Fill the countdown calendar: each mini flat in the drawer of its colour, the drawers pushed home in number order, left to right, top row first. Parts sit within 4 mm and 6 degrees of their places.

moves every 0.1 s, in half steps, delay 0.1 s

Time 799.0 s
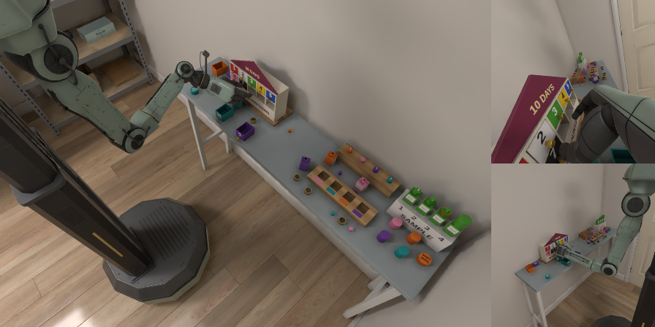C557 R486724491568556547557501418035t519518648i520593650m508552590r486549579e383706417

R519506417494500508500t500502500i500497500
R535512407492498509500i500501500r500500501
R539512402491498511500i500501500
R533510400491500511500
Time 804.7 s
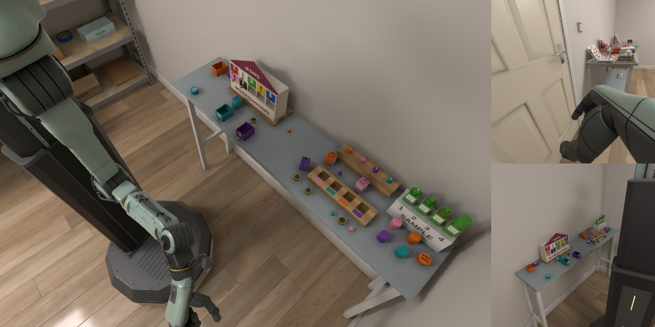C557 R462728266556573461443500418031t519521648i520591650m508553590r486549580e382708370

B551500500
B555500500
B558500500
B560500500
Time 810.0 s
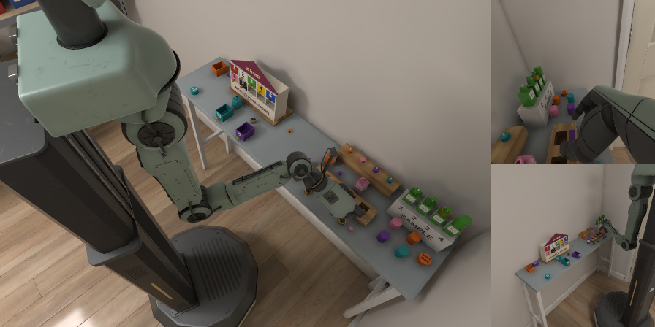C557 R579729358564573524536500407031t519521648i520591650m508553590r486549580e447708350

E606489
E578492
hold
hold
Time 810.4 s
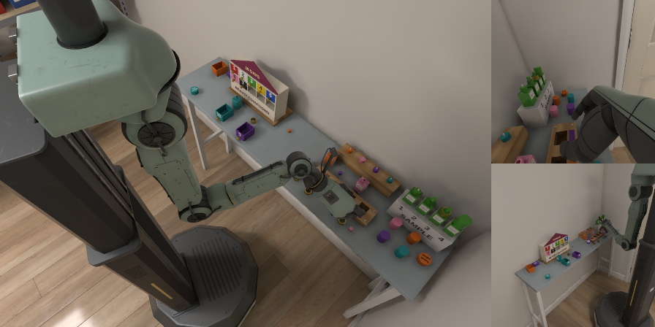C557 R579729358564573524536500407031t519521648i520591650m508553590r486549580e447708350

hold
hold
hold
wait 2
R507500492
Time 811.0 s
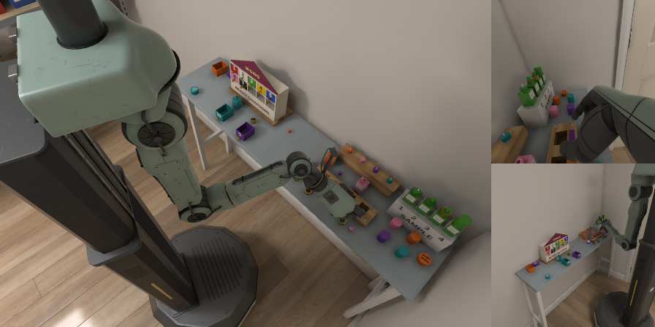C557 R579729358564573524536500407031t519521648i520591650m508553590r486549580e447708350

R520502480499500503500
R537506466498498505500
R553506452496498506500
R568508437495498509500
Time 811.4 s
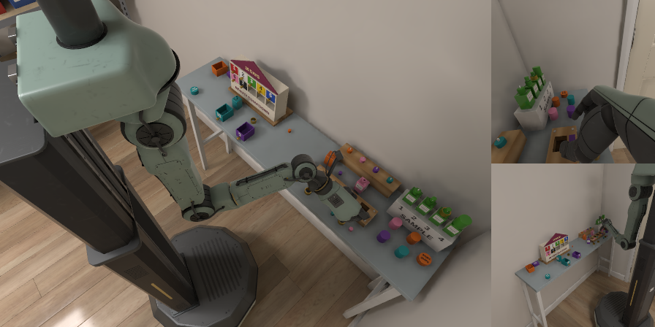C557 R583729354562574524537500407031t519521648i520591650m508553590r486549580e451708351

R576510426493498510500
R577510424493498510500
R577508422496498511500
R578504421496496511500
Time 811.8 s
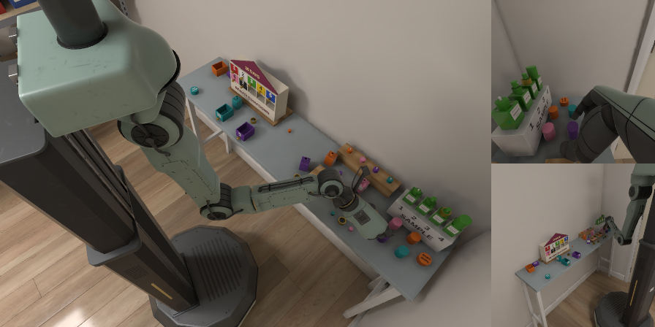C557 R599732339556580523539499408031t519521648i520591650m508553590r486549580e467706350

R577502422495496509500
R574498425495496509500
R567496430495496509500
R553502443497496508500
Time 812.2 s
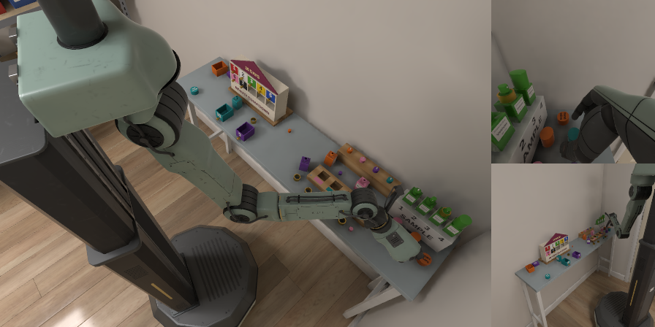C557 R615733322549584523542500409031t519521648i520591650m508553590r486549580e486699345

R538510459498498505500
R522516477
R510516493498500501500
R502510499
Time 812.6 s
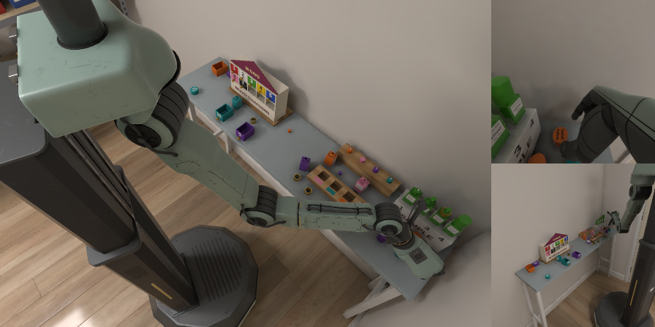C557 R624735313545586523544501410031t519521648i520591650m508553590r486549580e497693340

hold
hold
hold
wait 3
R501500502
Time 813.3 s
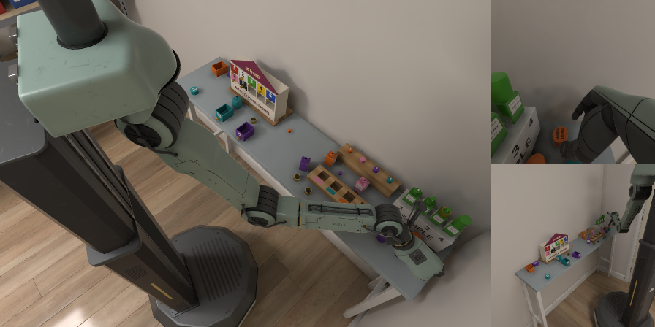C557 R625736313545587522544500410031t519521648i520591650m508553590r486549580e498693340

hold
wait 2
R507504506
R515512509
R523522512
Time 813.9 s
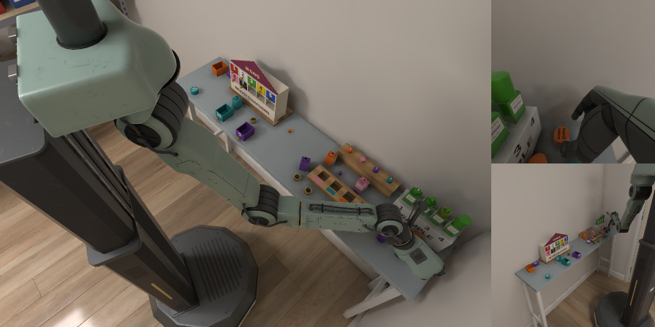C557 R626737314545587522544500410031t519521648i520591650m508553590r486549580e499692341

R526532515
R520534511
R506532504
R500522500
